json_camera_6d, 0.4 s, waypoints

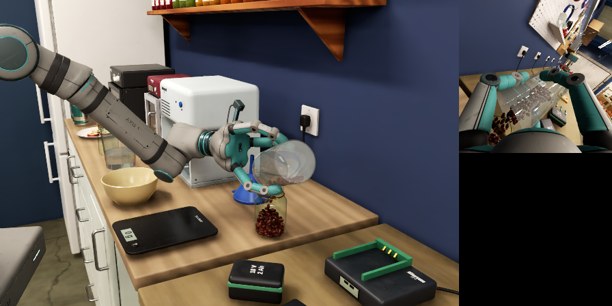R 116 -6 914, 84 8 -54, -55 22 -81, 70, tips 0 -26 176, 21 8 176, -75 44 178. Camera 488, -1 -95 -30
{"arm": {"position": [0.116, -0.006, 0.914], "rotation": [-0.055, -0.972, -0.226, -0.547, 0.219, -0.808], "gripper": 0.070, "thumb": [0.000, -0.026, 0.176], "index": [0.021, 0.008, 0.176], "middle": [-0.075, 0.044, 0.178]}}

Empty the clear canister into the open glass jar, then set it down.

{"arm": {"position": [0.116, -0.007, 0.916], "rotation": [-0.059, -0.975, -0.215, -0.546, 0.212, -0.810], "gripper": 0.055, "thumb": [0.000, -0.013, 0.170], "index": [0.003, 0.002, 0.166], "middle": [-0.043, 0.025, 0.178]}}
